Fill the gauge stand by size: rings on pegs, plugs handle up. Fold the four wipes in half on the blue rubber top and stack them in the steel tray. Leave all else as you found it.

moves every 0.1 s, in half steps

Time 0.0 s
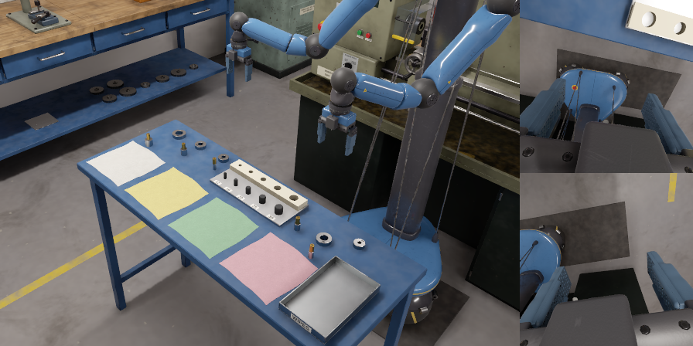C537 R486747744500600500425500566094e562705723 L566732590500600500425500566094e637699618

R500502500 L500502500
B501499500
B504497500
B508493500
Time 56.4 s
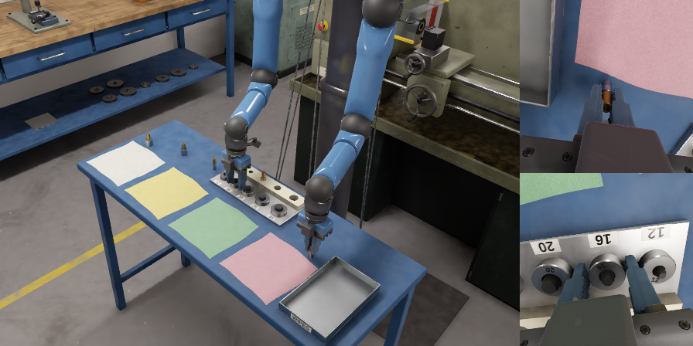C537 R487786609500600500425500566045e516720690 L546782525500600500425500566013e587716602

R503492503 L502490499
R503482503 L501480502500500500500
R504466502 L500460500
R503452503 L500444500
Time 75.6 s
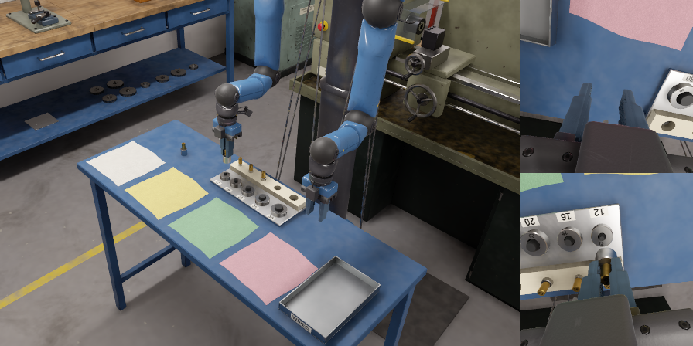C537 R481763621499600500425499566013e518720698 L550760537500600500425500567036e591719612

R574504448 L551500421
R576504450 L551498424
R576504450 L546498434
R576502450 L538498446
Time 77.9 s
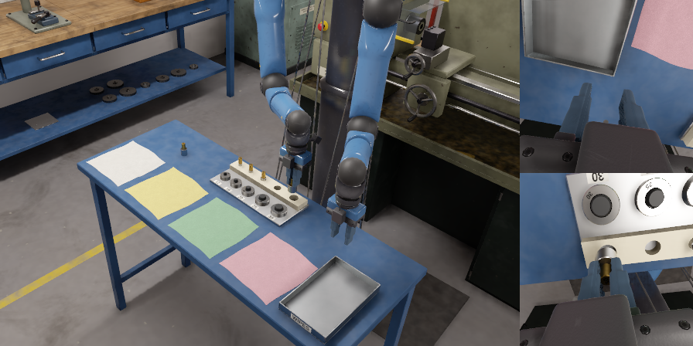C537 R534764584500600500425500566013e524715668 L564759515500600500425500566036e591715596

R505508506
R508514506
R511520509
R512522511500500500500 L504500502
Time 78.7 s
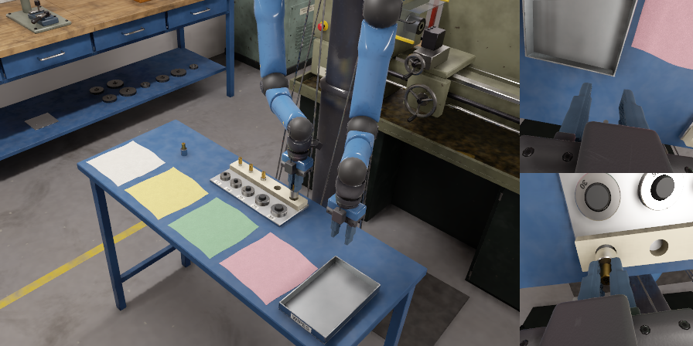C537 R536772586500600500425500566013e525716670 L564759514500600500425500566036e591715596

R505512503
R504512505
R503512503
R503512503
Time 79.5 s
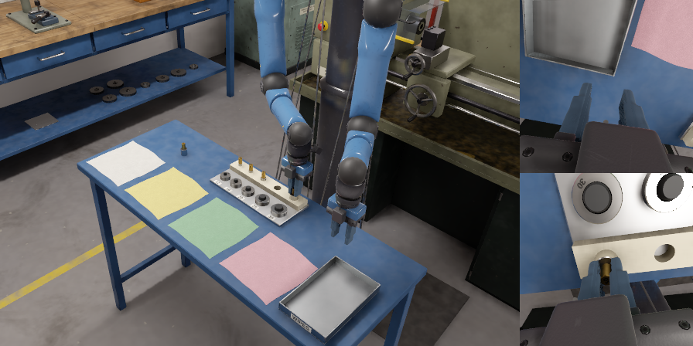C537 R536777586500600500425500566013e525716670 L564759515500600500425500566036e591715596

R503518503
R503518503
hold
R503508503500500500527
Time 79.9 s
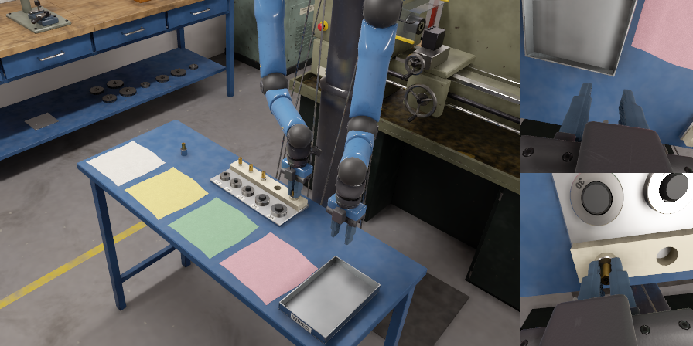C537 R536778586500600500425500566013e525716670 L564759515500600500425500566036e591715596

hold
hold
hold
hold
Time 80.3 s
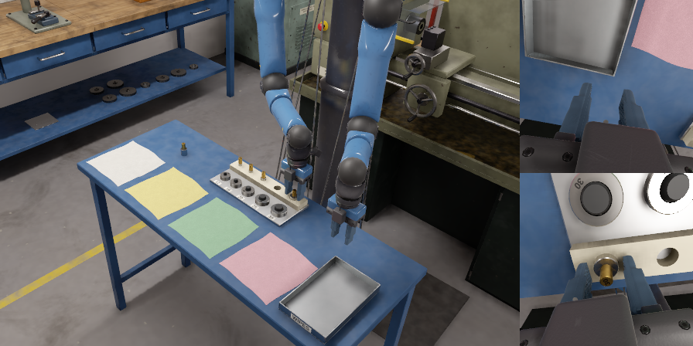C537 R536779586500600500425500566040e524716670 L564759514500600500425500566036e591715596

R504502502
hold
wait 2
R503492503
R503482503
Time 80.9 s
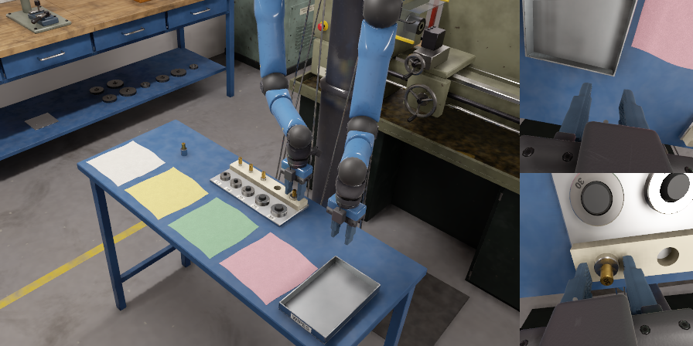C537 R536778586500600500425500566040e524716670 L564759514500600500425500566036e591715596

R501466504
R497452508
R482454519
R462466533
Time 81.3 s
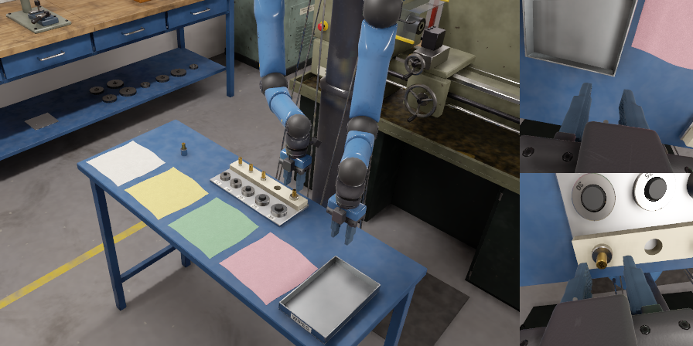C537 R534769588500600500425500566040e524716672 L564759514500600500425500566036e591715596

R443482547
R432496556
R429504559
R429504559
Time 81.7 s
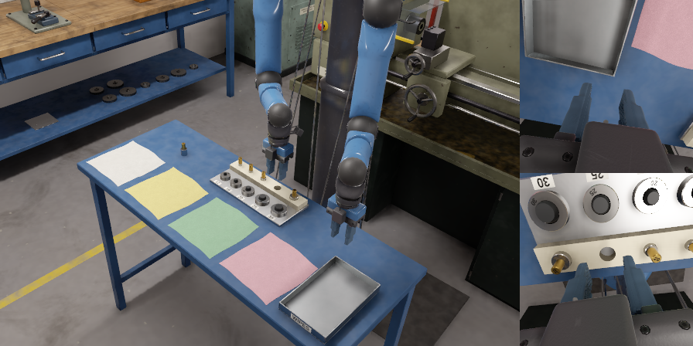C537 R519766599500600500425500566040e519719684 L564759515500600500425500567036e591715596

R429502559
R428504557
R428504557
R429504559
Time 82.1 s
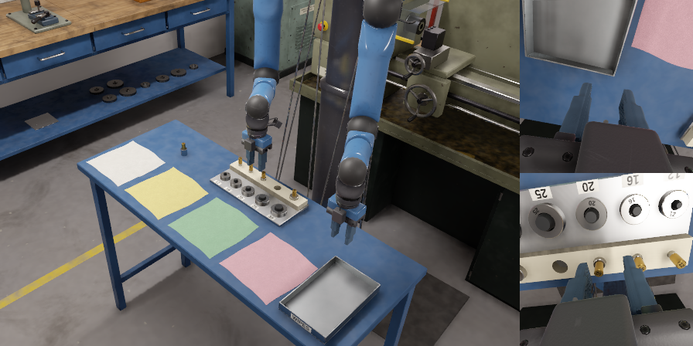C537 R502766611500600500425501566040e518720695 L564759514500600500425500566036e591715596

R429504559
R427504559
R427502559
R428504557
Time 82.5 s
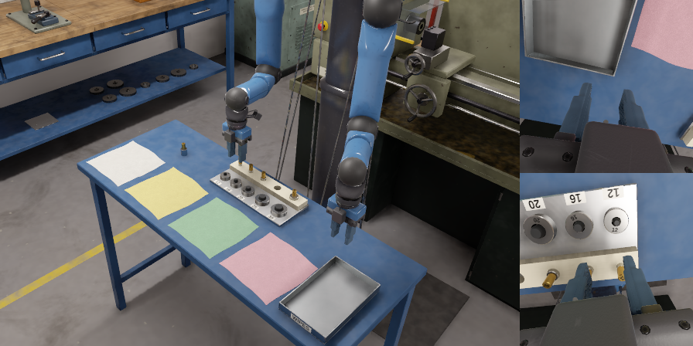C537 R485766624500600500425501566040e520720702 L564759515500600500425500566036e591715596

R427504559
R427504559
R425504557
R425504557
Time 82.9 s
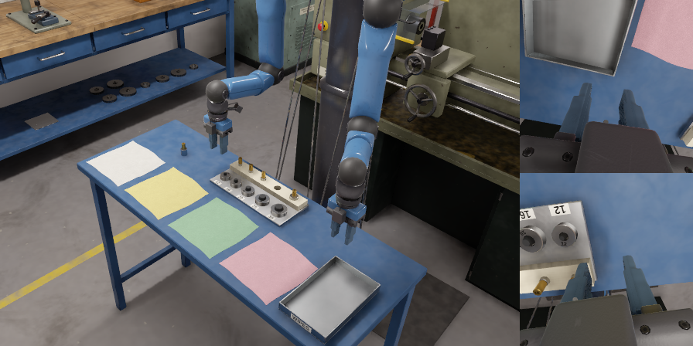C537 R468766636500600500425500566040e523720703 L564759514500600500425500566036e591715596

R424502559
R424502559
R424504559
R427504559
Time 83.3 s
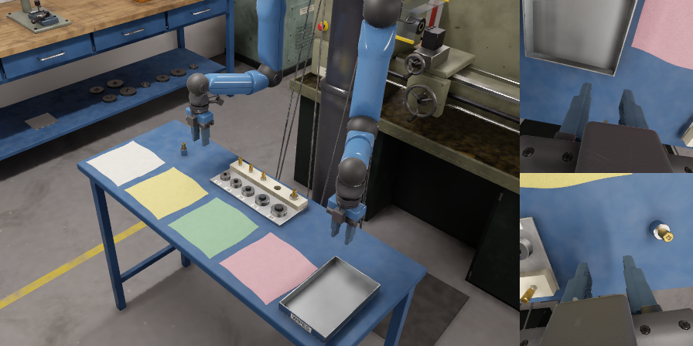C537 R452766648500600500425500566040e521720700 L564759514500600500425500566036e591715596

R431506555
R440510547
R458516534
R474524522
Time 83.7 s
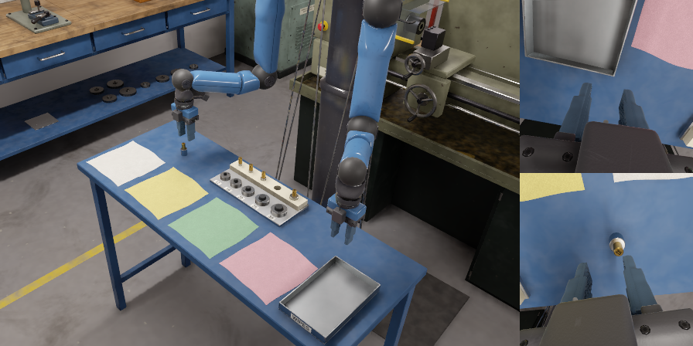C537 R439768658500600500425500566040e516720696 L564759515500600500425500566036e591715596

R485528513
R492530509
R497530508
R500530506
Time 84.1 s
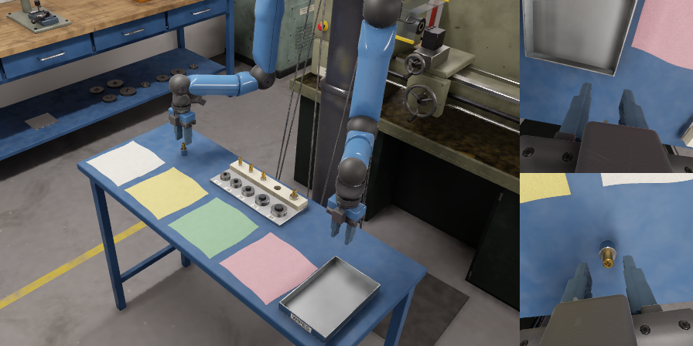C537 R436774659500600500425500566040e515720696 L564759514500600500425500566036e591715596

R501532504
R503532503
R503528503
R503522503
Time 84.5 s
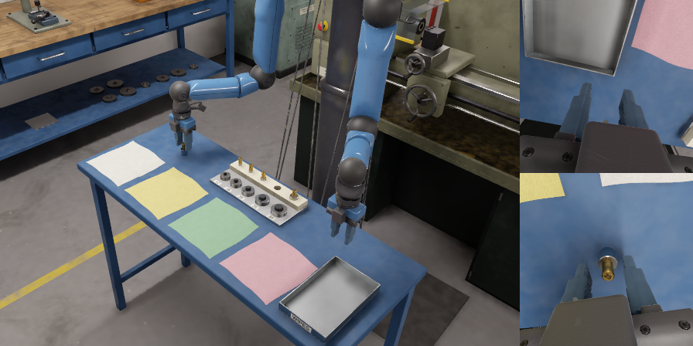C537 R436781659500600500425500566040e515720696 L564759514500600500425500566036e591715596

R501512504
hold
hold
R503502503500500500460
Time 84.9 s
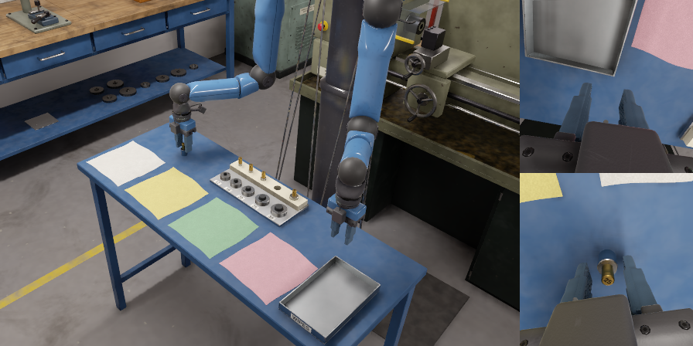C537 R436782659500600500425500566040e515720696 L564759514500600500425500566036e591715596

hold
hold
hold
R501502504
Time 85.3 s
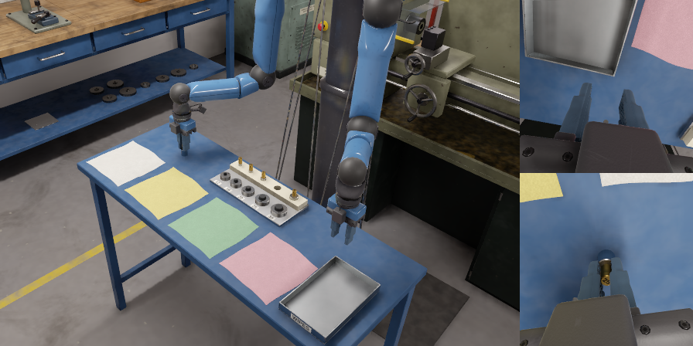C537 R436782659500600500425499566013e515720696 L564759514500600500425500566036e591715596

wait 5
R500502506
hold
hold
hold
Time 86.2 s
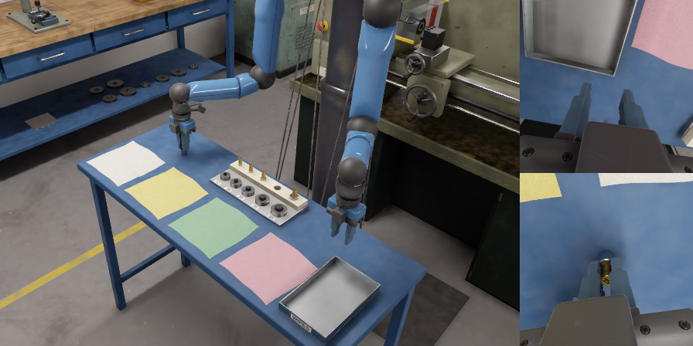C537 R436782660500600500425500566013e515720696 L564759514500600500425500566036e591715596

R500492503
R501480504
R503462503
R503448503
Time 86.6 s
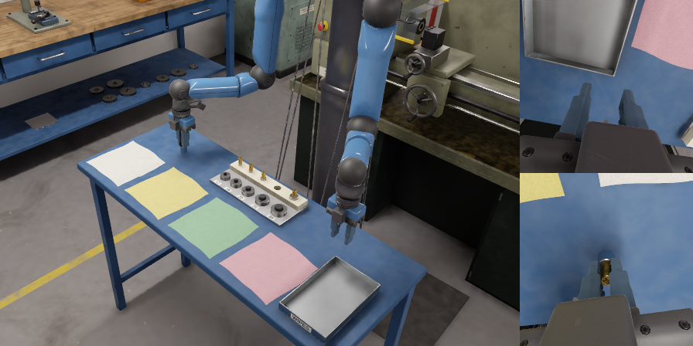C537 R436777660500600500425499566013e515720696 L564759514500600500425500566036e591715596

R503440503
R507438499
R522446489
R540460476
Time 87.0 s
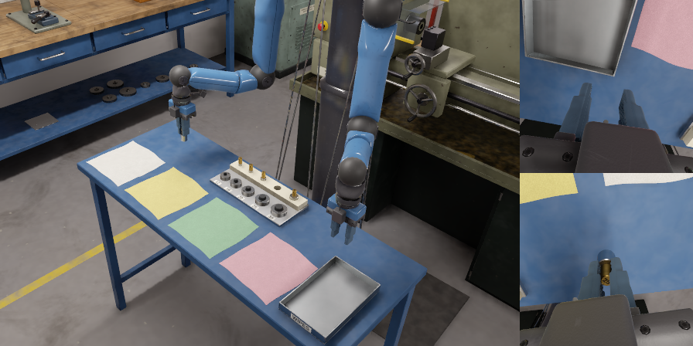C537 R438763658499600500425499566013e515720696 L564759515500600500425500566036e591715596

R558480463
R568496454
R573502450
R574506451
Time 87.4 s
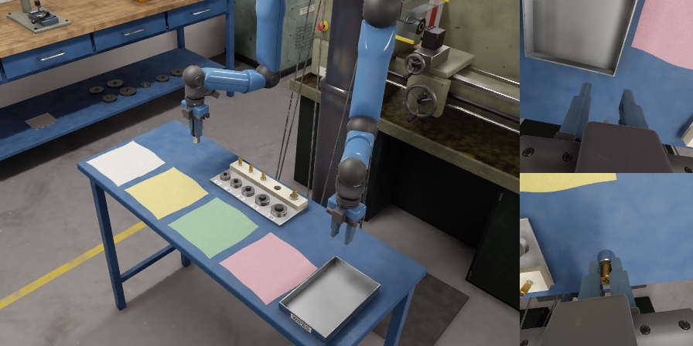C537 R452760648499600501425499566013e520720699 L564759514500600500425500566036e591715596

R573506450
R573506450
R574506448
R574506448
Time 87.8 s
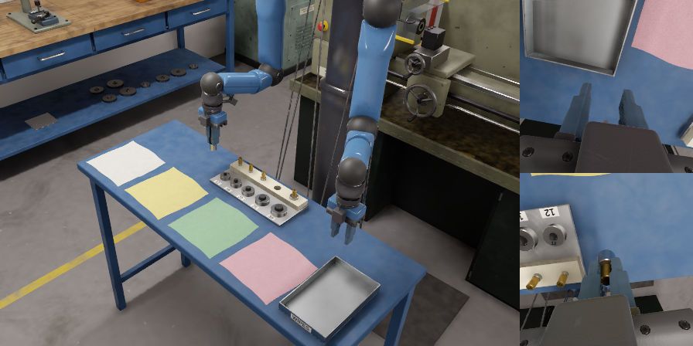C537 R468761637499600501425499566013e522720702 L564759515500600500425500566036e591715596

R574506448
R574506448
R576506447
R576506447
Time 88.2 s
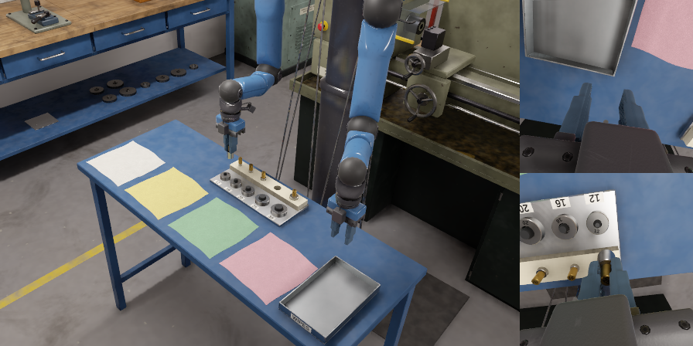C537 R484761625499600501425499566013e520720702 L564759514500600500425500566036e591715596

R574506448
R576504447
R576504447
R576504447
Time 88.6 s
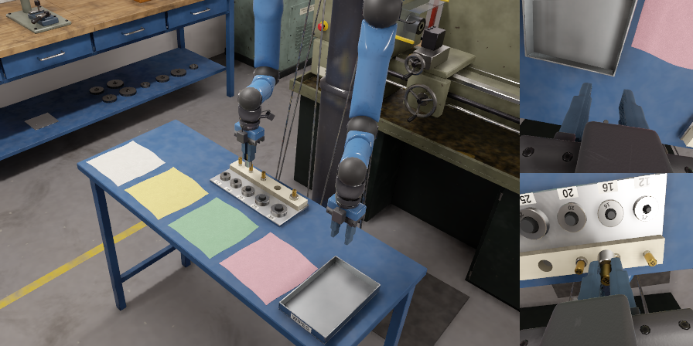C537 R500762613499600500425499566013e518720696 L564759514500600500425500566036e591715596

R576504447
R574504448
R567504452
R558502460
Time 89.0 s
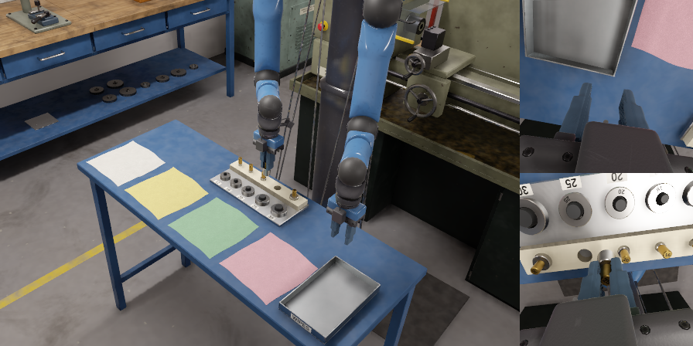C537 R515763602499600501425499566013e519720686 L564759514500600500425500566036e591715596

R543502473
R528502484
hold
R506500500
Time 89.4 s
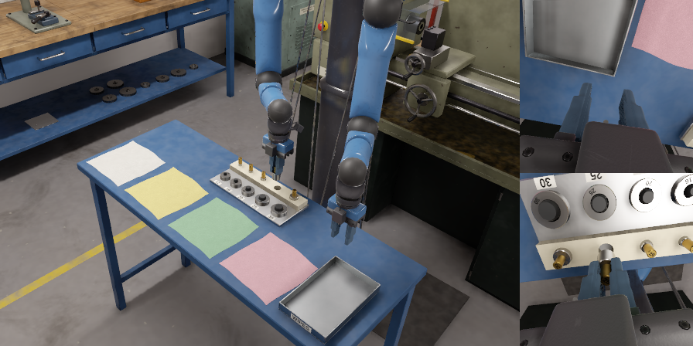C537 R521763598500600500425500566013e520719682 L564759514500600500425500566036e591715596

hold
hold
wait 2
R506502500
hold
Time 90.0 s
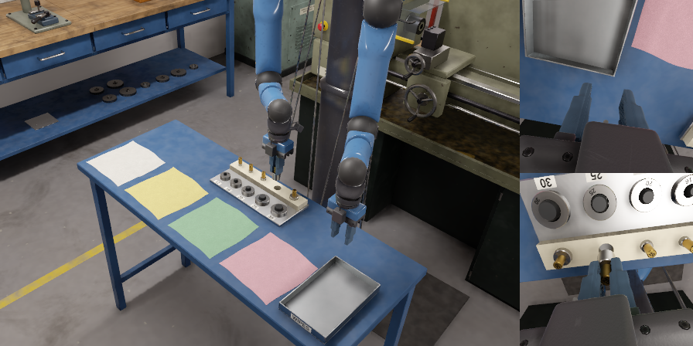C537 R521763598500600500425500566013e520719682 L564759514500600500425500566036e591715596

hold
R505500503
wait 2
R505510503
R508518506
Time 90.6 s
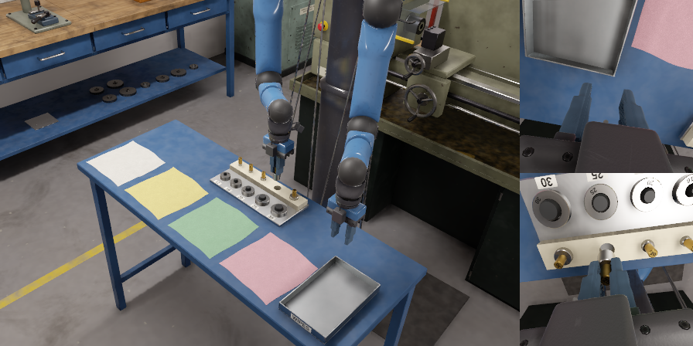C537 R521763598500600500425500566013e520719682 L564759514500600500425500566036e591715596

R509522508
R509526508
R511528509
R509528508
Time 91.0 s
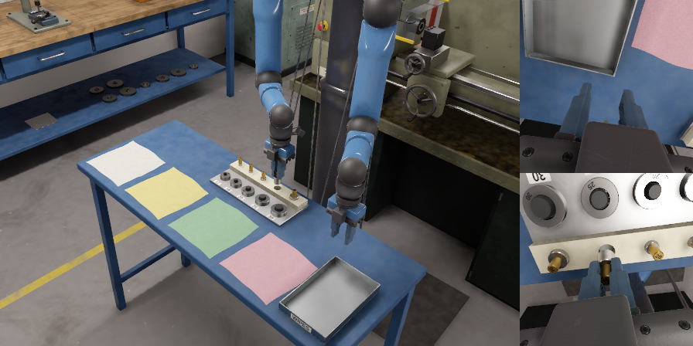C537 R523769599500600500425500566013e520719684 L564759514500600500425500566036e591715596

R507522508
R505516506
R505514503
R504514502
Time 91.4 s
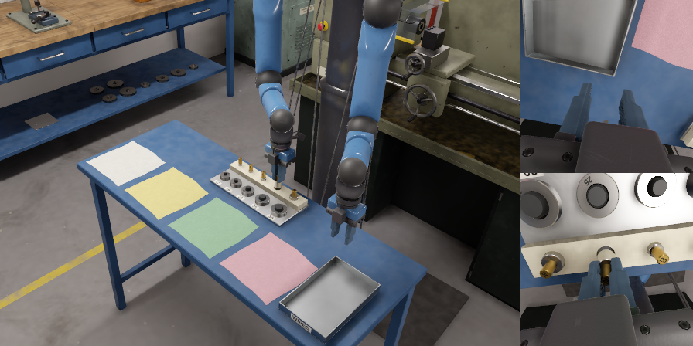C537 R523773600500600500425500566013e520719685 L564759514500600500425500566036e591715596

R504512502
R504512502
R504514502
R503514503
